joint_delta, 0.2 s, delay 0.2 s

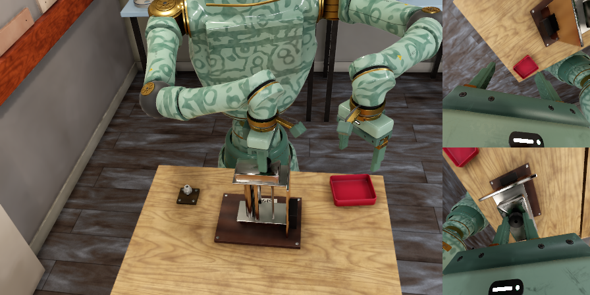R joints 84 10 -66 82 127 -140 -128, 514 -27 231, -1 0 -100, 93 -36 -1, 28. L joints 104 32 -88 82 133 -117 29, 562 182 269, 1 0 -100, -87 -50 -1, 84. Torso joints 301. Camera 1248 -108 955, -74 -2 -67, 6 99 -10

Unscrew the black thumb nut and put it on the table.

R512504493499513509528515 L500499500499500500500500
